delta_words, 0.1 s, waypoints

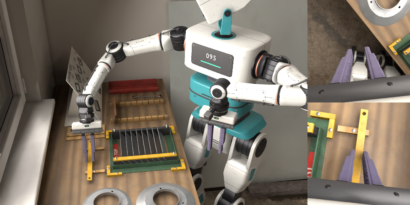R -292 1108 1346, 5 91 -42, -99 0 -12, 19. L 226 917 1172, 0 100 1, -90 0 43, 31. Base. Camera 1135, 0 52 85, 100 1 0

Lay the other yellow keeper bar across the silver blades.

R right 2 up 46 away 2 ccw 1 close 19 L right 0 tipaway 0 B500500500
